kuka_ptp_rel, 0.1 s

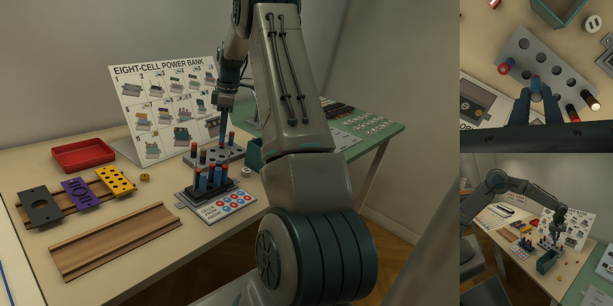R joints 21 44 -8 76 6 60 -81, 616 -265 904, 0 -1 -100, -79 61 -1, 17. Torso joints 471. Camera -67 250 1282, 68 -55 -48, -58 -81 12

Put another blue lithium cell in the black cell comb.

PTP_REL {A1 -0.32, A2 -2.97, A3 0.87, A4 4.40, A5 -0.84, A6 -1.58, A7 -2.58}
GRIP(0.0)
